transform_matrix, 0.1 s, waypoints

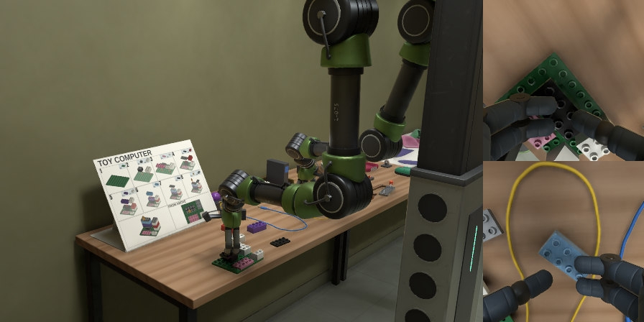R 527 -351 43, 0 0 -100, -3 100 0, 20, tips 0 -19 129, 12 18 131, -12 18 131. L 440 160 32, 2 1 -100, 76 -65 1, 14, tips 0 16 127, 12 -15 128, -12 -15 129. Base. Camera -494 1161 672, 64 -72 -26, -74 -67 2
right matrix: -1.000 -0.025 -0.001 0.527 -0.025 1.000 -0.001 -0.351 0.001 -0.001 -1.000 0.043; gripper: 0.020; thumb: 0.000 -0.019 0.129; index: 0.012 0.018 0.131; middle: -0.012 0.018 0.131
left matrix: 0.646 0.763 0.024 0.440 0.763 -0.646 0.014 0.160 0.027 0.009 -1.000 0.032; gripper: 0.014; thumb: 0.000 0.016 0.127; index: 0.012 -0.015 0.128; middle: -0.012 -0.015 0.129
base: 0.000 0.000 0.000

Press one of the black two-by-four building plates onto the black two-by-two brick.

right matrix: -1.000 -0.026 -0.001 0.526 -0.026 1.000 0.000 -0.351 0.001 0.000 -1.000 0.043; index: 0.012 0.019 0.131; middle: -0.012 0.019 0.130
left matrix: 0.649 0.761 0.017 0.444 0.761 -0.649 0.004 0.156 0.014 0.010 -1.000 0.041; gripper: 0.015; index: 0.012 -0.016 0.128; middle: -0.012 -0.016 0.129
